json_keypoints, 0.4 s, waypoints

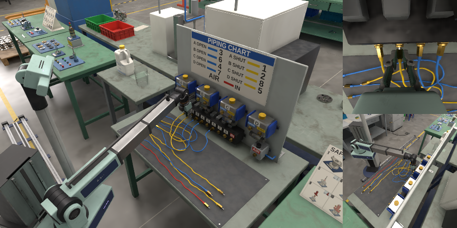R 401 872 66, 13 23 -96, 85 -53 -1, 14. Base. Camera 750 -449 1125, -27 75 -61, 95 31 -4
{"arm": {"points": [384.7, 844.8, 181.4, 386.2, 881.3, 65.8, 415.5, 863.2, 65.6]}, "base": [0.0, 0.0, 0.000]}

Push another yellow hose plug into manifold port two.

{"arm": {"points": [391.9, 854.1, 180.8, 400.5, 888.5, 65.8, 417.5, 878.0, 65.6]}, "base": [-0.1, 0.1, 0.000]}
